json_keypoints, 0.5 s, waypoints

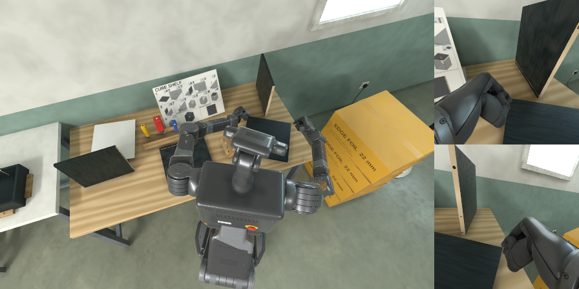R 641 -310 845, 38 49 -78, 92 -17 35, 0, tips 21 44 80, 17 48 125, 6 43 75, -10 40 66, -22 39 60. L 661 -6 846, 31 -58 -76, -93 -37 -10, 0, tips 21 -44 80, 18 -48 125, 6 -44 74, -10 -40 67, -22 -39 59. Base. Camera -281 24 2033, 50 10 -86, 16 -99 -2
{"right": {"points": [595.2, -369.1, 939.0, 631.9, -308.7, 841.6, 650.4, -312.1, 848.5], "thumb": [21.0, 44.0, 80.5], "index": [17.1, 48.1, 124.6], "middle": [6.3, 43.4, 74.5], "ring": [-10.2, 40.1, 66.5], "little": [-22.5, 38.7, 59.6]}, "left": {"points": [624.2, 63.7, 936.9, 652.0, -9.2, 845.1, 670.5, -1.9, 847.1], "thumb": [20.7, -43.7, 80.3], "index": [17.5, -48.0, 124.6], "middle": [6.1, -43.7, 74.3], "ring": [-9.5, -39.8, 66.5], "little": [-22.1, -39.0, 59.4]}, "base": [0.0, 0.0, 0.000]}

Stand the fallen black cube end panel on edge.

{"right": {"points": [603.3, -365.5, 903.8, 646.1, -307.5, 807.3, 664.1, -311.8, 814.8], "thumb": [21.0, 44.1, 80.5], "index": [17.0, 47.9, 124.8], "middle": [6.1, 43.8, 74.7], "ring": [-10.2, 40.1, 66.4], "little": [-22.4, 38.7, 59.5]}, "left": {"points": [628.9, 63.0, 900.0, 662.7, -7.7, 808.5, 680.6, 0.9, 810.6], "thumb": [20.6, -43.8, 80.2], "index": [16.9, -47.1, 124.2], "middle": [6.0, -43.7, 74.2], "ring": [-9.5, -39.8, 66.4], "little": [-22.1, -39.0, 59.3]}, "base": [0.0, 0.1, 0.000]}
